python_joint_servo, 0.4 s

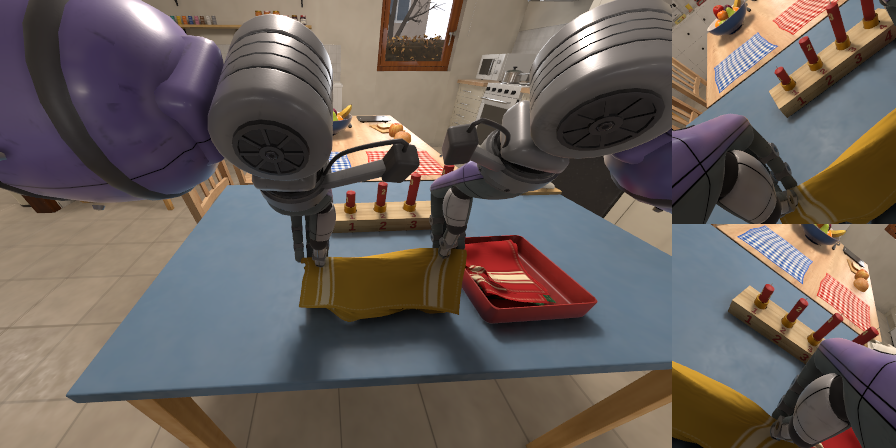R joints 139 58 -76 129 -102 95 -110, 484 -169 120, -10 0 -99, 99 -2 -10, 0, tips 13 39 125, 18 51 126, 4 51 126, -13 47 122. L joints 149 28 -88 121 79 -92 92, 478 8 110, -10 1 -99, -99 1 10, 0, tips 17 -44 122, 22 -57 125, 4 -55 124, -13 -52 122. Torso joints 201. Base. Camera 235 -5 336, 82 -4 -57, -5 -100 0
right.servo_j([2.434, 1.004, -1.325, 2.244, -1.773, 1.651, -1.920])
right.gripper.move(0.000)
right.move_thumb(0.013, 0.039, 0.125)
right.move_index(0.018, 0.051, 0.126)
right.move_middle(0.004, 0.051, 0.126)
right.move_ring(-0.013, 0.047, 0.122)
left.servo_j([2.594, 0.484, -1.540, 2.105, 1.375, -1.606, 1.604])
left.gripper.move(0.000)
left.move_thumb(0.017, -0.044, 0.122)
left.move_index(0.022, -0.057, 0.125)
left.move_middle(0.004, -0.055, 0.124)
left.move_ring(-0.013, -0.052, 0.122)
torso.move(0.201)
base.move(0.000, 0.000, 0.000)

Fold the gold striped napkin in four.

right.servo_j([2.375, 0.961, -1.360, 2.133, -1.813, 1.607, -1.983])
right.move_thumb(0.017, 0.063, 0.115)
right.move_index(0.020, 0.037, 0.119)
right.move_middle(0.005, 0.044, 0.122)
right.move_ring(-0.013, 0.048, 0.122)
left.servo_j([2.535, 0.475, -1.569, 2.005, 1.350, -1.565, 1.519])
left.move_thumb(0.017, -0.053, 0.118)
left.move_index(0.021, -0.048, 0.121)
left.move_middle(0.004, -0.052, 0.123)
